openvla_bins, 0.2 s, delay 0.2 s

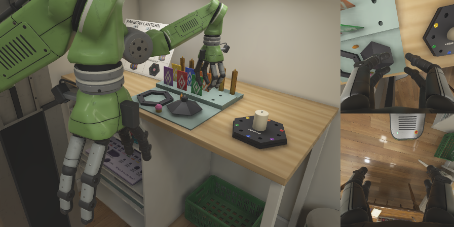R -91 97 410, -1 89 46, 45 -41 79, 126, tips 18 -74 147, 18 74 147, -18 74 147, -18 -74 147. L 145 -113 1003, 0 89 46, 58 38 -73, 33, tips 19 25 146, 18 -24 146, -18 -24 146, -18 24 146. Base. Camera 501, 1 -89 -46

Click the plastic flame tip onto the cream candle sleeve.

128 128 128 128 128 128 255 128 128 128 128 128 128 128 128 128 128 128 128 102 134 138 127 120 124 67 128 128 128 128 128 128 128 128 128 128 128 128 128 128 128
